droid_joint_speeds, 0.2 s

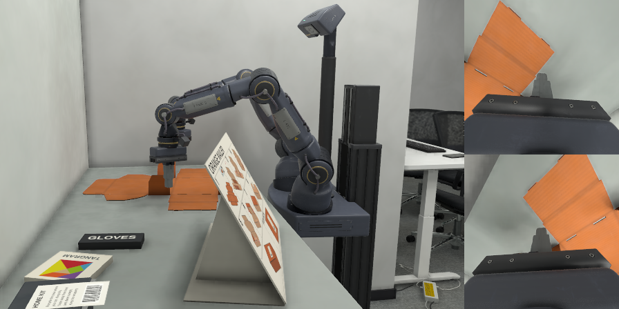R joints -8 35 -1 76 -23 73 -39, 543 -212 74, 0 -5 -100, -81 59 -3, 0. L joints -8 35 -5 74 -21 73 -46, 552 236 73, 0 5 -100, 83 56 3, 0. Torso joints 369. Base. Camera 453 1565 422, -8 -98 -19, -100 8 1

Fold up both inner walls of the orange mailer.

[0.35, -0.51, -0.11, 0.79, -0.10, -0.42, -0.29, 1.00, 0.33, -0.47, -0.13, 0.74, -0.13, -0.41, -0.29, 1.00, 0.000, 0.000, 0.000, 0.00]
